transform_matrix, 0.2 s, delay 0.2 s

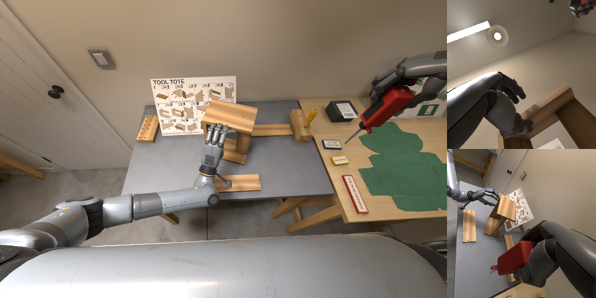R 418 -420 493, 2 -3 -100, 68 73 -1, 36, tips 10 20 122, 26 72 124, 6 73 124, -14 43 57. L 513 -19 272, 95 -33 0, 1 2 -100, 44, tips 17 -17 123, 26 -77 124, 6 -77 124, -15 -77 121. Base. Head -2 58. Camera 119 -3 782, 53 -2 -85, -4 -100 0
right matrix: -0.733 0.680 0.021 0.418 0.680 0.733 -0.034 -0.420 -0.039 -0.010 -0.999 0.493; gripper: 0.036; thumb: 0.010 0.020 0.122; index: 0.026 0.072 0.124; middle: 0.006 0.073 0.124; ring: -0.014 0.043 0.057
left matrix: -0.325 0.005 0.946 0.513 -0.945 0.015 -0.325 -0.019 -0.016 -1.000 0.000 0.272; gripper: 0.044; thumb: 0.017 -0.017 0.123; index: 0.026 -0.077 0.124; middle: 0.006 -0.077 0.124; ring: -0.015 -0.077 0.121
base: 0.000 0.000 0.000
head: -0.043 1.008

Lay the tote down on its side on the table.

right matrix: -0.733 0.680 0.021 0.419 0.680 0.733 -0.034 -0.420 -0.039 -0.011 -0.999 0.494; gripper: 0.022; thumb: 0.019 0.062 0.106; index: 0.024 0.049 0.117; middle: 0.006 0.052 0.116; ring: -0.013 0.043 0.057
left matrix: -0.317 0.004 0.948 0.542 -0.948 0.007 -0.317 -0.022 -0.008 -1.000 0.002 0.270; thumb: 0.017 -0.016 0.123; ring: -0.016 -0.077 0.121
